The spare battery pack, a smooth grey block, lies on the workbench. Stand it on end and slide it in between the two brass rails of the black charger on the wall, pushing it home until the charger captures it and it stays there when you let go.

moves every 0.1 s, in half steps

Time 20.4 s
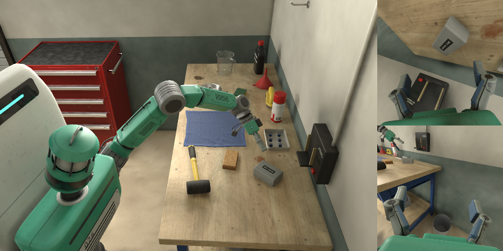C537 R473739335588512547545512412116e359714261 L572725504547573451518547587116e474653499

L493508505541550478500
L493510505539550479500
L494512503537550481500e509508492
L495510505534546484500e508508490
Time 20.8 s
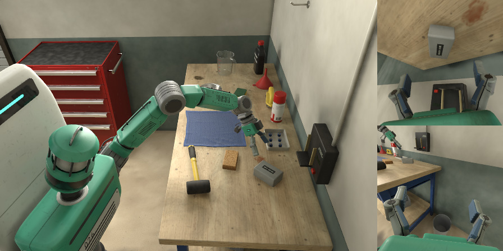C537 R473739335588512547545512412116e359714261 L571728505542580456555516582116e475653498

L494510503528540487500e507508495
L492516503519526491500e506508499
L492520503509514494500e506508501
L494512503
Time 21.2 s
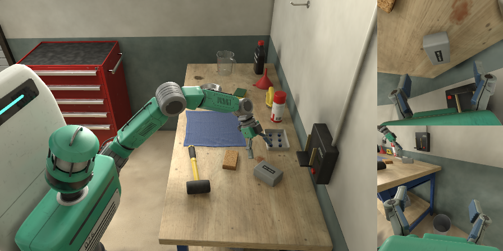C537 R473739335588512547545512412116e359714261 L570732505539583460572500570116e475654498

hold
L498498502500500500500
hold
L500502500
L505522493
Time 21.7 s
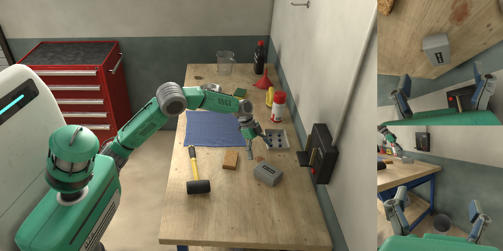C537 R473739335588512547545512412116e359714261 L570733505539583460572500569116e476655498

L510546486
L515564481
L518570478500500500493
L518564478e533540492
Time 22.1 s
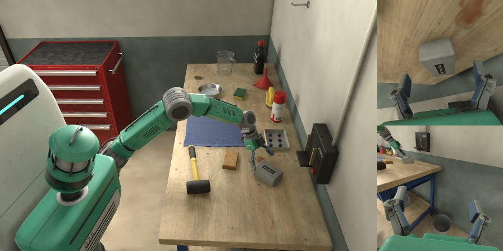C537 R473739335588513547545512412116e359714261 L574747501538583460572500569116e481660498

L513552483500500500481e529536491
L510538486e521528494
L507526493500500498460e516522497
L503514495500500498460
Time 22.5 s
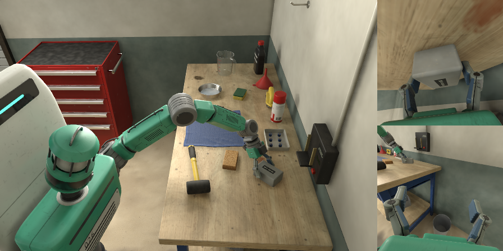C537 R473739335588512547545512412116e359714261 L576755498539583460572500569076e485666497

L500504498500500500460
L500500500500500500490
L500500500500500500490
L500500500500500500490
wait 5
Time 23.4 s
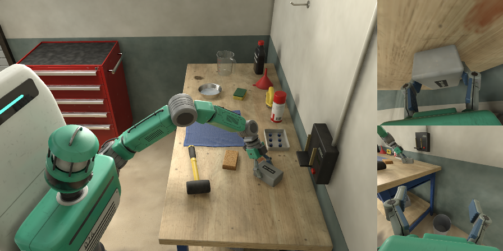C537 R473739335588512547545512412116e359714261 L576756498538583460572500569075e486667497

L498474498
L498450498498498500500
L497426496492482503500
L492422499485464509500
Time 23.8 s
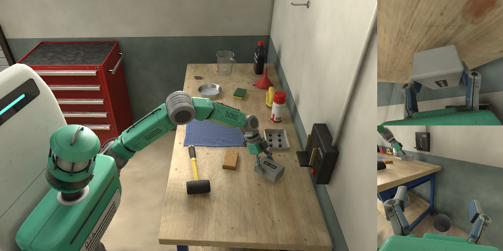C537 R474739335588513547545512412116e359714261 L576746498540583460566505575075e483663496

L491428497478452512500
L495440495474446513500e483478471
L495450495472444515500e486482468
L495452495470444514500e487484472
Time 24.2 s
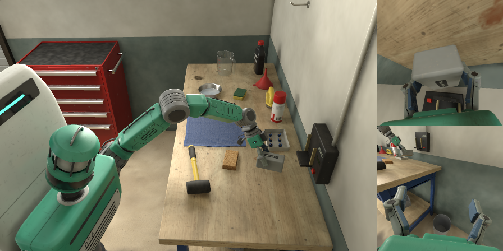C537 R474739335588513547545512412116e359714261 L576735497546580462530526592075e478657490

L495456497470444514500
L495458497470444514500
L495458495470446512500
L495460495468446512500
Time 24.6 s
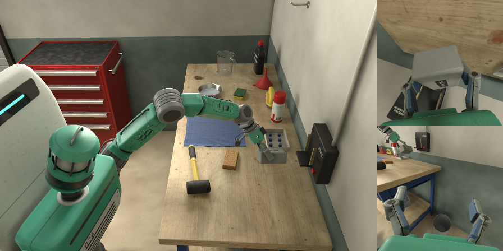C537 R474739335588513547545512412116e359714261 L575728495554577465489548587075e474653484

L497462496466446512500
L499464496467446510500e492496467
L499466496467446510500
L499466494465446510500
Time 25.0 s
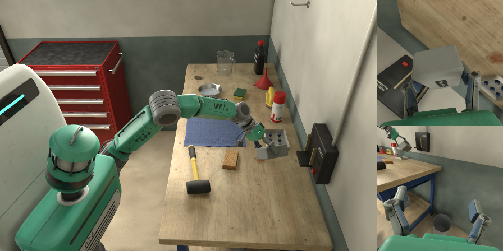C537 R474739335588512547545512412116e359714261 L576721494560574470453564561075e471650478

L499466496463446509500
L499466496463448507500
L501468496463448507500
L504470497463448507500e496504466
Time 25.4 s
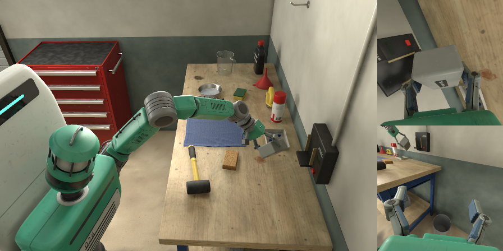C537 R473739335588512547545512412116e359714261 L577716493567570475432571519075e468649473

L506472497462448505500
L505474495462448503500
L505472495460448503500
L506472497460450503500
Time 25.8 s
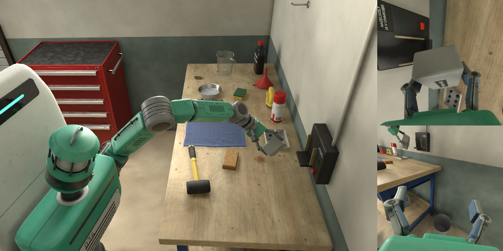C537 R473739335588512547545512412116e359714261 L578711492573567482432567471075e466649467

L508472497460450501500
L509476494457450500500e501514469
L509476496457452500500
L511476496457452498500
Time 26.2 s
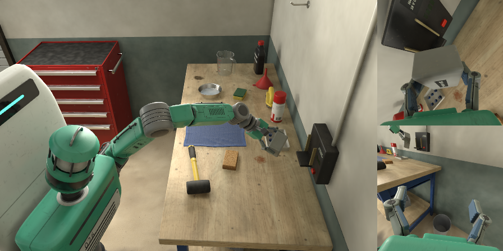C537 R474739335588512547545512412116e359714261 L581707491577563490449551431075e465651461

L512476498457450496500e501506484
L513480496457450496500e502506489
L515480495457452496500e504504497
L516480497456454494500e505506495
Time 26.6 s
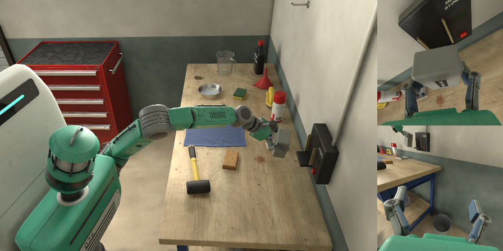C537 R474739335588512547545512412116e359714261 L585704489581559499481525405075e464652458

L518482499458456491500e509510492
L518486499462460493500e513514492
L522488498473472495500e519520493
L526490497485486495500
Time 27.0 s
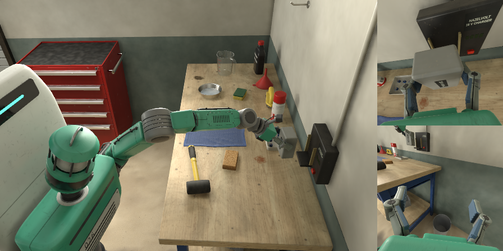C537 R473739335588512547545512412116e359714261 L590702488583556506506502400075e466654457

L520492498493494497500
L513494502
hold
L498494502
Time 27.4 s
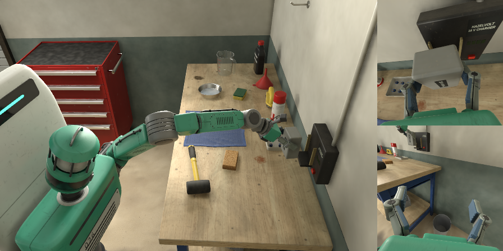C537 R473739335588512547545512412116e359714261 L593702488583556506507500400075e469656457

hold
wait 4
L497494507
hold
hold
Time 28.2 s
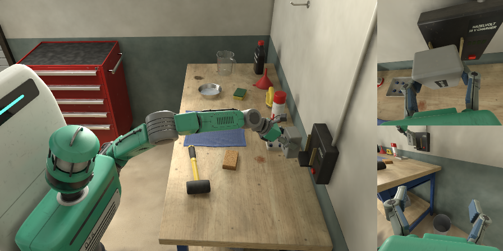C537 R474739335588512547545512412116e359714261 L593702488583556506507500400075e469656457

hold
L504496499
L514498498498500500500
L525500493
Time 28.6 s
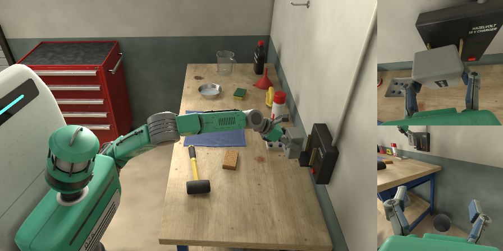C537 R473739335588512547545512412116e359714261 L596702488582556506507500400075e471658457

L533500492
L535498490
L531498490498500500500
L521496492
